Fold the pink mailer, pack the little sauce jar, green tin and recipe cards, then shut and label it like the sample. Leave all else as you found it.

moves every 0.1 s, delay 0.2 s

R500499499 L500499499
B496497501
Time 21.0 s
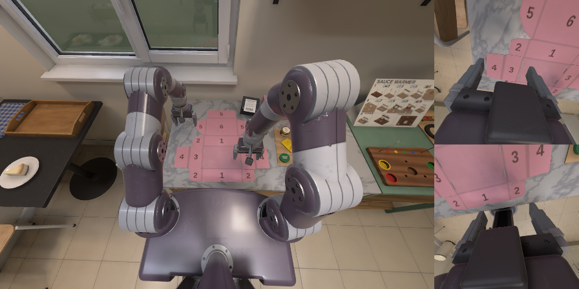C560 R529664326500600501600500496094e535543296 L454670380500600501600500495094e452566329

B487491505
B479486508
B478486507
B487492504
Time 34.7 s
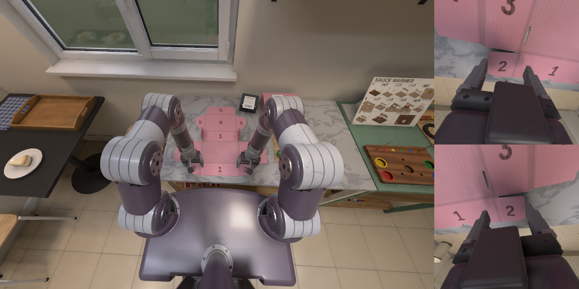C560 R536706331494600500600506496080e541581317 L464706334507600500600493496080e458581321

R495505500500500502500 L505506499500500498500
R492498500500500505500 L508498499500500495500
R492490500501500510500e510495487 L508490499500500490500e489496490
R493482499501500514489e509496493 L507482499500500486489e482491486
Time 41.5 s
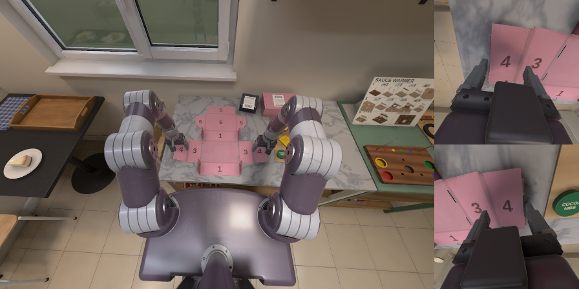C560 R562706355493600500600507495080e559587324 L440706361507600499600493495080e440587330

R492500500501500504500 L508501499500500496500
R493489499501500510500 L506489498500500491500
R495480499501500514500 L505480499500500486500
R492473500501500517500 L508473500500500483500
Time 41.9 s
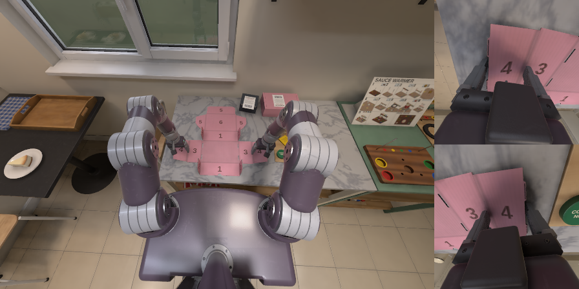C560 R560712356490600500599510495080e559592325 L441711361510599499599490495080e439592332

R488469500501500518489 L512469499499500482490
R485468501501500514500 L515468499499500486500
R482469500500500509482 L518469499500500491485
R478469500499500503500 L522470498500500497500
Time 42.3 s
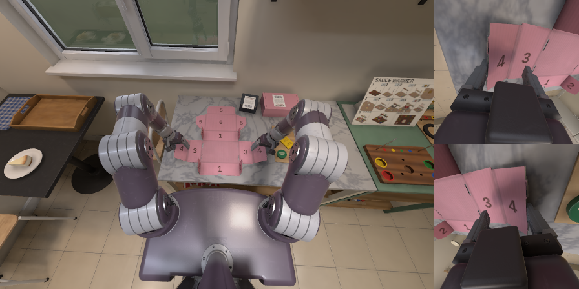C560 R557701356467595502594533496073e565587321 L445701361533595498594467495070e433586328

R473469500499500498485 L526470498500500502485
R469473500500500496500 L531473498500500504500
R464478500500500496500 L536477498500500504500
R459483500500500496500 L541483498500500504500
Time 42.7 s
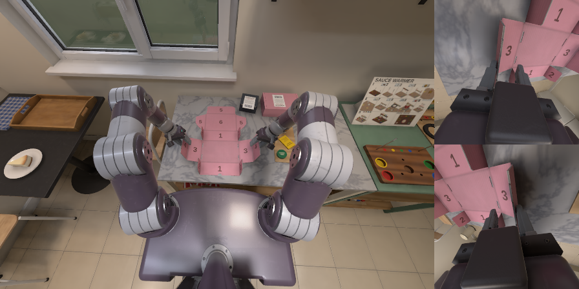C560 R547688356463593502593537495040e559576318 L454687360538593498593462495041e438576324

R457488501500500496500 L543488498500500504500
R460495501 L540495498
R466499501 L534500498
R480500500 L519501498
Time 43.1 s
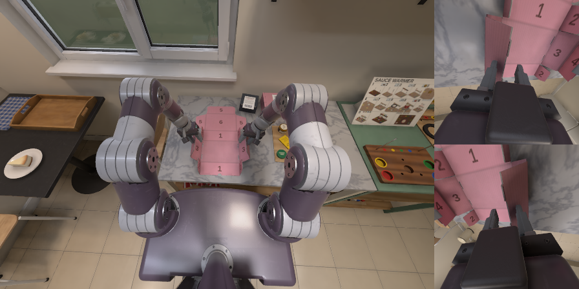C560 R530680357469595502595531495040e546569316 L472680360531595499595469496041e451568322

R497499500 L503498499
R518494499 L483494500
R533489498 L467489500
R537479497 L463479500
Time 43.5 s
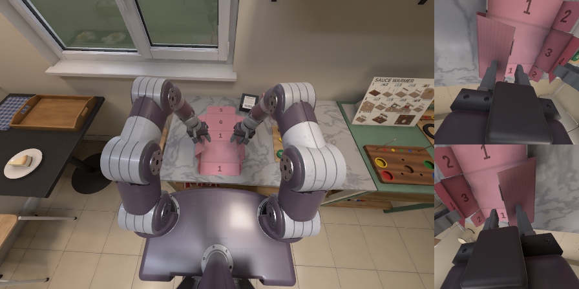C560 R521680358470595502595530495040e541568316 L480679359531595499595469496040e457567321

R533472495499501500491 L469472500500501500489
R520478485498505498500 L493480498500501497500
R507490474496511497492 L520494494499500495484
R500500470493520496500 L540505493499500493500
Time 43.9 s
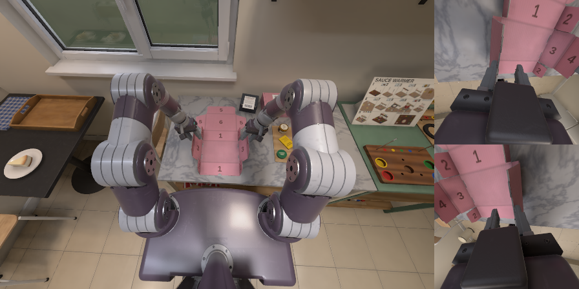C560 R536672356469595502595531495031e549563312 L467671360531595499595469495036e448562318

R498506470490528496492 L551511493500500492490
R497508469489532497500 L554513493500500492500
R496508469489532497493 L554514493500500491496
R496507469489531496500 L553517492500500491500
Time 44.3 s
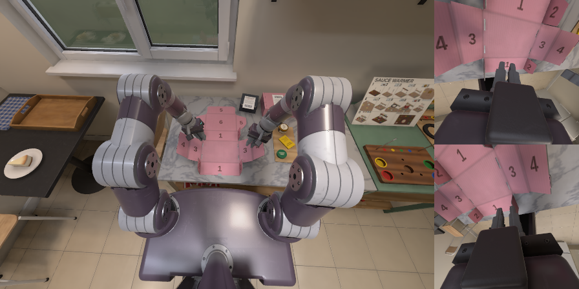C560 R537671345474597501590524465015e548557307 L481672357540592498591460495010e454564318

R496508469490531496494 L550521493500499491495
R495511470490532496500 L543530494501499492500
R493515471490532497500 L534540494501500494500
R491520472490532496500 L524547495500500495500
